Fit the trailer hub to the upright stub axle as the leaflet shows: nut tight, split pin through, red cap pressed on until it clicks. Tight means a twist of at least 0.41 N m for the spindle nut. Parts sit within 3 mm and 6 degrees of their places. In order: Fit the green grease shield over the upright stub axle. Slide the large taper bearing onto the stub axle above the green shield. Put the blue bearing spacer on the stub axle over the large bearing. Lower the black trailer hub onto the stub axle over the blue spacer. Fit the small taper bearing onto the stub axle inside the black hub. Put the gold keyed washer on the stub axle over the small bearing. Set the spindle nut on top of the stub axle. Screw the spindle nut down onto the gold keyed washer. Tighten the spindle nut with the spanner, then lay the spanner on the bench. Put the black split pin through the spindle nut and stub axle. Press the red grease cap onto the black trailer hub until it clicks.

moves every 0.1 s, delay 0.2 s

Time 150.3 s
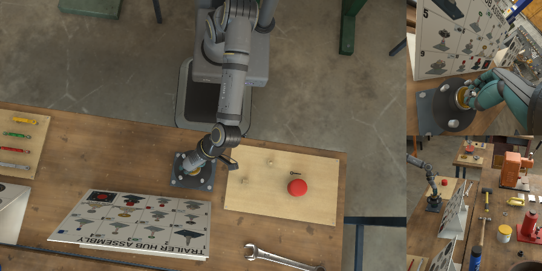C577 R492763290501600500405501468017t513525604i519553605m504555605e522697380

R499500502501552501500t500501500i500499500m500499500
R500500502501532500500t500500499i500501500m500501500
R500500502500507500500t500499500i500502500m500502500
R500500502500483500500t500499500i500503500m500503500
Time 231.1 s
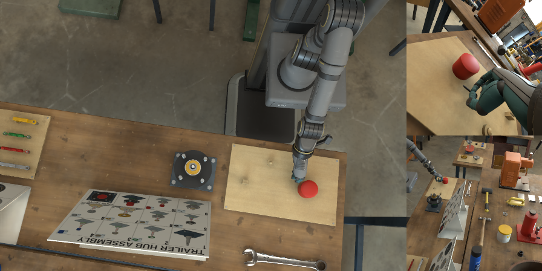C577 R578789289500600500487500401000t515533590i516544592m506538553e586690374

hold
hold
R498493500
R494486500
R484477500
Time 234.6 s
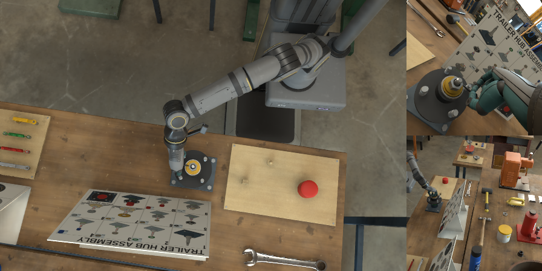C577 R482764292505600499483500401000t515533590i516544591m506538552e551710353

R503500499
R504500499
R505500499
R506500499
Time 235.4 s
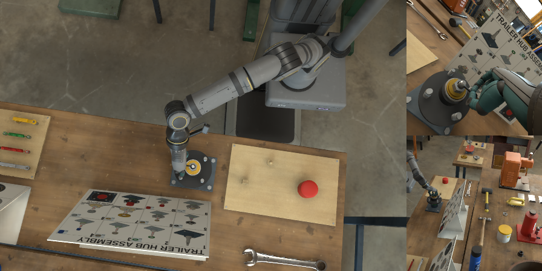C577 R485765291506600499486500401000t515533590i516544592m506538552e552709354

R503500499
R505500499
R508500499
R509500498
R508500498
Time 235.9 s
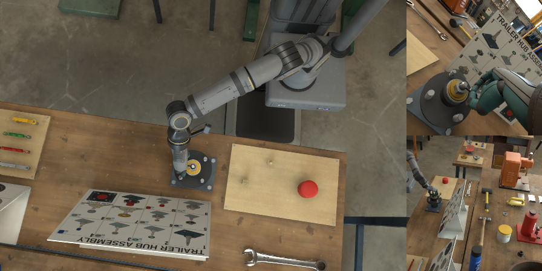C577 R486765291506600499486500401000t515533590i516544592m506538552e552708354

R506499498
R504500499
hold
hold
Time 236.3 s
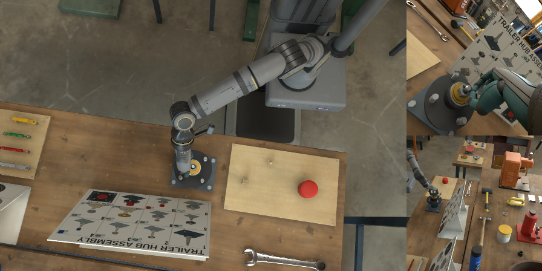C577 R488765291506600499486500401000t515533590i516544592m506538552e554707354

hold
Rt501512494i503487490
Rt500504498i501495497
Rt500499500i500501500
Rt500498500
Rt500498500i500502500
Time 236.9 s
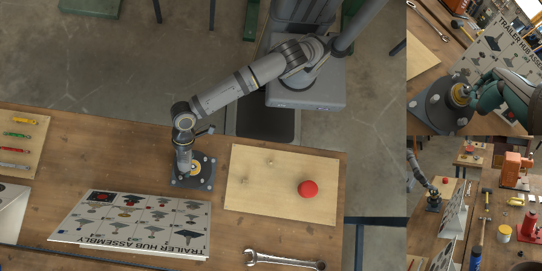C577 R488765291506600499486500401000t515533590i516544592m506538552e554707354

Rt500497500i500503500
Rt500494500i499507500m500500502
Ri499508500m500499505
Rm500498506
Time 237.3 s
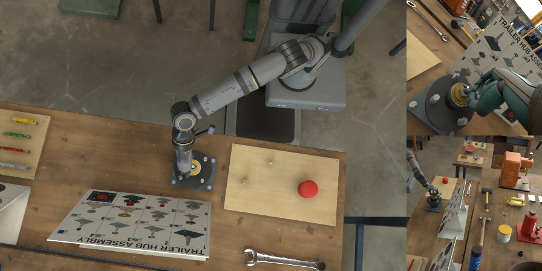C577 R488765291506600499486500401000t515530590i516546592m506538552e554707354

Rm500499506
Rm500500505
R497500500
R494500501500500501500
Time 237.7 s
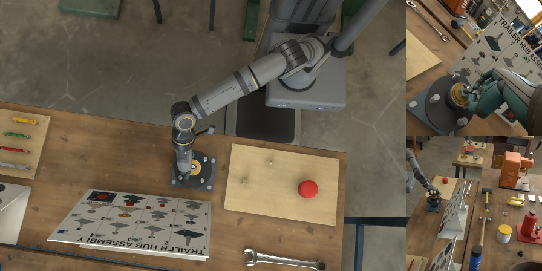C577 R488765291506600499486500401007t515526590i515554592m506536559e554707354

R490501501501500503500m500500501
R487502502501500504500
R487502501501501504500
R488502501t500498500i500501500
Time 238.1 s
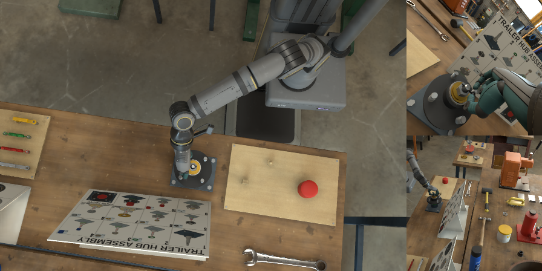C577 R487765291505600499486500401007t515525590i515554592m506536562e554707354

R491501501500501503500
R493501501
hold
R497500500
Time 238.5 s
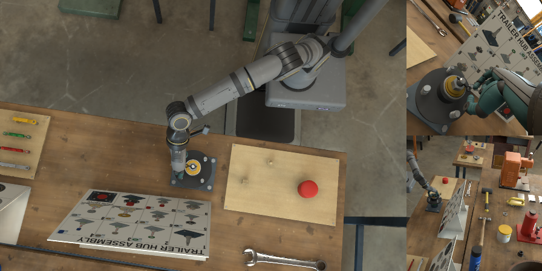C577 R483766292502600500485500401009t515524590i515555592m506536562e552709353

hold
hold
hold
Rt500502500i500497500
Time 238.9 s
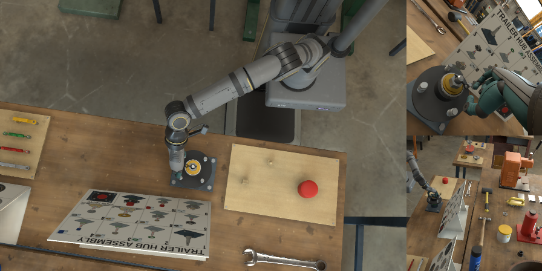C577 R482766292500600500485500401010t515523590i515555592m506536562e552709353

Rt500505500i500495500
Ri500495500
Ri501495500
Ri501495500
Rt500501500i501495500
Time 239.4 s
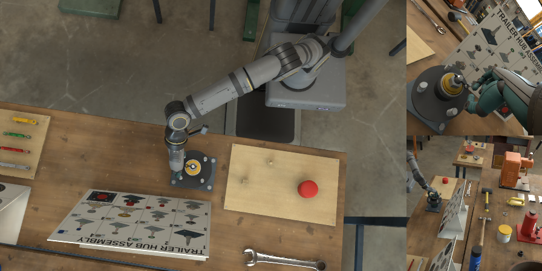C577 R481766292500600500485500401005t515526590i515552592m506536562e552709353

Rt500502500i501495499
Rt500503500i500496499
Rt500504500
Rt500504500
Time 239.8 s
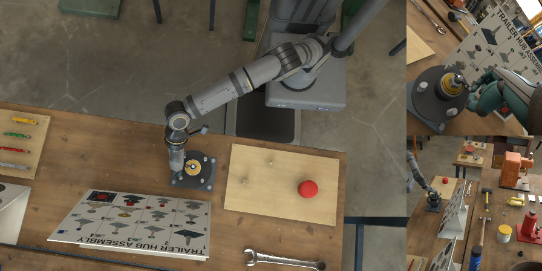C577 R481766292500600500485500401000t515529590i516545592m506536562e552709353

Rt500504500
R503500499t500504500i500499500
R505500499t500500499
R507500499t500502499i500497499m500500499
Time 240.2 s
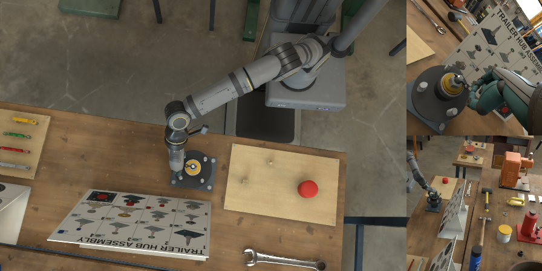C577 R481766292500600500485500401000t515533591i516543591m506536562e552709353

R507499499m500500498
R507500499m500500497
R506500498t500502499
R505500499m500500498
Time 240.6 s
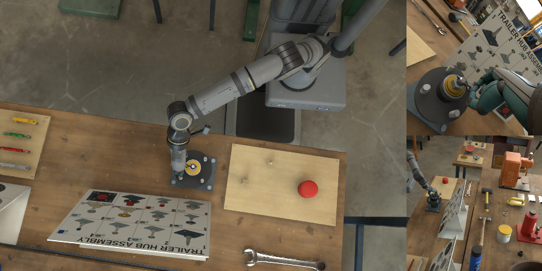C577 R483766292500600499485500401000t515533591i516543592m506536561e553708354

R504500499
Rt501505497i501495497
Rt502510494i502490493m500501499
R499499500t502515490i503486489m500500498
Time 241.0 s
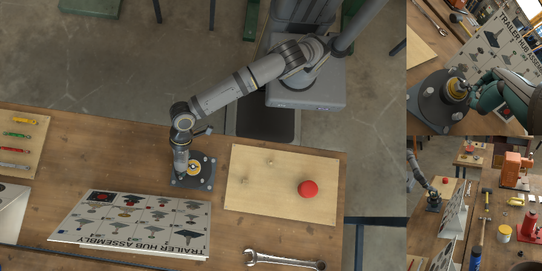C577 R485766291500600499485500401000t514533591i516542592m506536558e554707354

R497498500i503487490m500500497
R494498501
R493497501m500500497
R494498501
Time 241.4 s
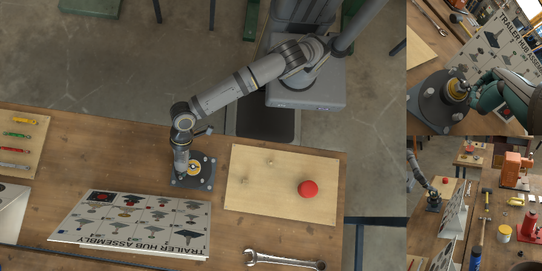C577 R485766291500600500485500401000t515534590i516541591m506537556e554707354

Rm500501498
hold
hold
R501493500497505500500t502513493i502489493m500501499
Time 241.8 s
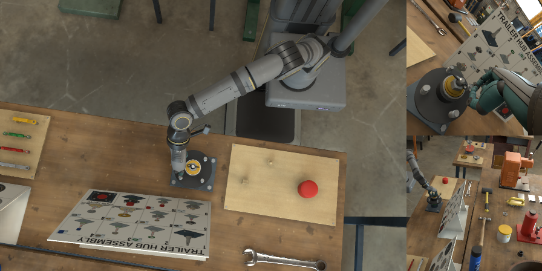C577 R483765292500600500485500401000t515534590i516541591m506537554e553708354

R503486500494510499500t502505503i500498504m500500501
R510478500488518497500t497479515i496525516m500499506
R518474500484524494500t498458512i497546512m499500507
R528475499482528491500m499500505
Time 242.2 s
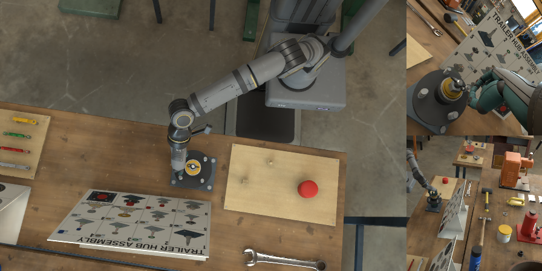C577 R483763292501600496478496402000t515534594i516543595m506538553e554707355

R535480498481529489500t500472499i500525497m500500505
R541487497481529487500
R546492497482528485500i500503499
R549497496483528483500t500499500
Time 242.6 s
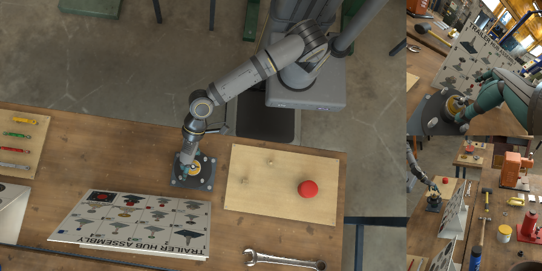C577 R492755290505597475449481416058t513491604i513587604m505537561e565698362

R552501495483528482500i500501500
R556505495484528482500
R560508494485528482500
R564511494487528482500
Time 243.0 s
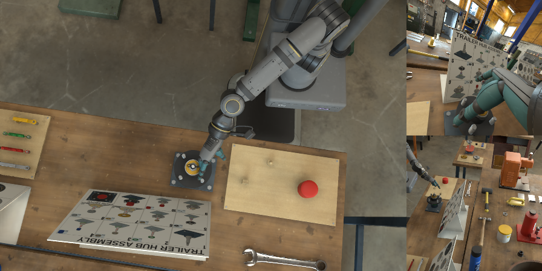C577 R508754288511588453422478441061t513489603i513589604m506537562e577692373

R567514493488528482500
R569517493490527483500
R570519493492526486500
R571520492495525489500
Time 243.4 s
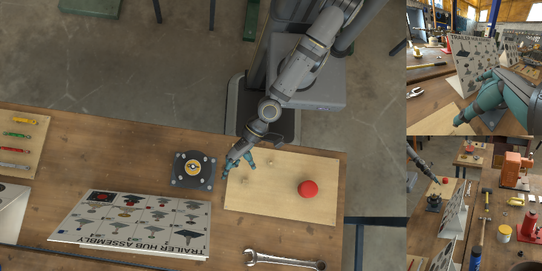C577 R529756285510576436405489472061t513489603i513589604m506537563e586690382

R571521492497522492500
R570522492501511495500
R569522492504498498500
R567523491506488500500
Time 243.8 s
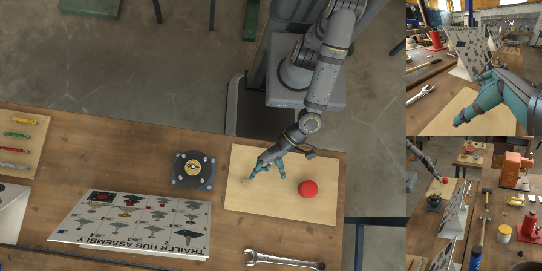C577 R552762282501571430400500499061t513489603i513589604m506537563e589690384

R565524490507484501500
R557523491507484501500
R547520492506486501500
R534517495505490501500
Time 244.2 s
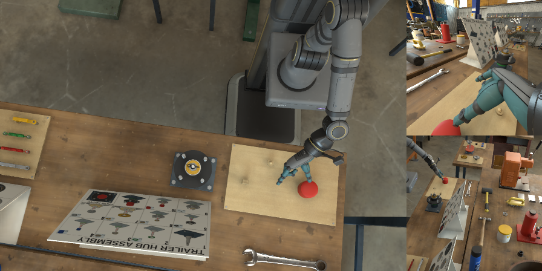C577 R571769280506575434400500491061t513489603i513589604m506537563e589690379

R525514496504492501500
R515510497
R509506498502497500500
R504503499
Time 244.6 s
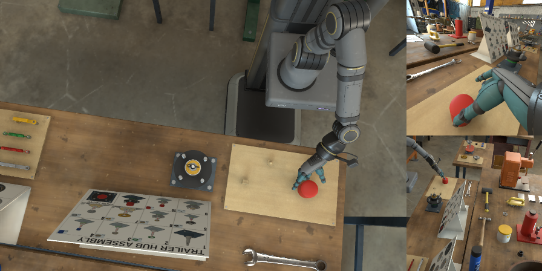C577 R586776278514579440403500477061t513489603i513589604m506537563e589691373

hold
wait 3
Ri501500500m499500503
Ri503500500m499504519
Ri505500500m499524537
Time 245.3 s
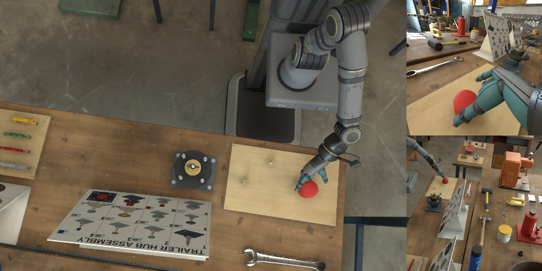C577 R588777278515580442403500476061t513489603i513589604m506537563e589691371

Ri506501500m499543536
Rm500543522
Rm502531506
Rm502516500
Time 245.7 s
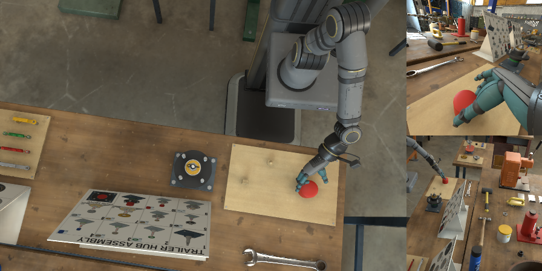C577 R588777278515580442403500476071t513489603i518589604m503557599e589691371

hold
R500501499t500503501i500493502m500496500
R500504498t500505501i500493501
R500508497t500504501m500495500
